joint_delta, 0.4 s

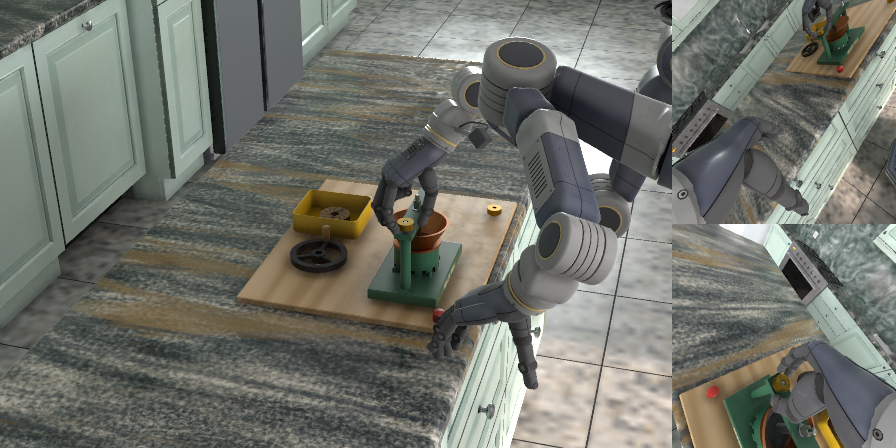R joints 8 26 -10 105 17 -95 -13, 507 -149 1040, -1 1 -100, 92 39 0, 34, tips 14 24 124, 24 72 125, 7 74 125, -10 40 60, -22 40 53. L joints -21 100 102 122 -66 -101 -135, 369 290 1084, 0 0 -100, -82 57 0, 96, tips 15 12 123, 21 -105 124, 4 -106 125, -13 -107 122, -28 -104 102. Torso joints 697. Base. Camera 384 1392 1865, 14 -87 -47, -99 -14 -3

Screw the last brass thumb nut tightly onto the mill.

R508524508519506457508504t501496501i500502501m499500500r500501504l500498506 Lt500500500i500500500 B500500500
